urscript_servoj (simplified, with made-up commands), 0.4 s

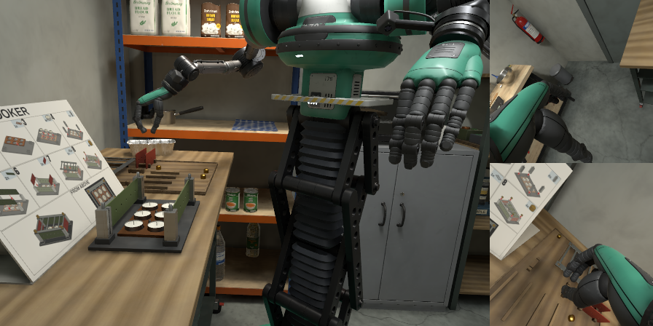R joints -59 40 35 137 14 -64 62, 261 -459 1033, 5 -5 -100, 73 -68 7, 12, tips 15 33 124, 24 61 125, 6 60 125, -10 40 66, -22 39 60. L joints -13 48 15 130 42 -79 20, 391 337 1114, 0 1 -100, -100 1 0, 96, tips 15 12 123, 21 -106 124, 4 -106 125, -13 -107 122, -28 -104 102. Torso joints 462. Base. Camera 852 445 1191, -74 -63 -24, -66 75 3
right: servoj([-1.0288, 0.7020, 0.6183, 2.3942, 0.2521, -1.1253, 1.0898])
right: rq_move(223)
right: set_thumb([0.015, 0.033, 0.124])
right: set_index([0.024, 0.061, 0.125])
right: set_middle([0.006, 0.060, 0.125])
right: set_ring([-0.010, 0.040, 0.066])
right: set_little([-0.022, 0.039, 0.060])
left: servoj([-0.2336, 0.8331, 0.2667, 2.2704, 0.7349, -1.3747, 0.3438])
left: rq_move(0)
left: set_thumb([0.015, 0.012, 0.123])
left: set_index([0.021, -0.106, 0.124])
left: set_middle([0.004, -0.106, 0.125])
left: set_ring([-0.013, -0.107, 0.122])
left: set_little([-0.028, -0.104, 0.102])
set_torso([0.462])
set_base([0.000, 0.000, 0.0000])

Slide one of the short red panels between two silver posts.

right: servoj([-0.9323, 0.4433, 0.8278, 2.2373, 0.4421, -1.0406, 0.6778])
right: rq_move(222)
right: set_middle([0.006, 0.061, 0.125])
left: servoj([-0.2331, 0.8335, 0.2658, 2.2714, 0.7339, -1.3755, 0.3449])
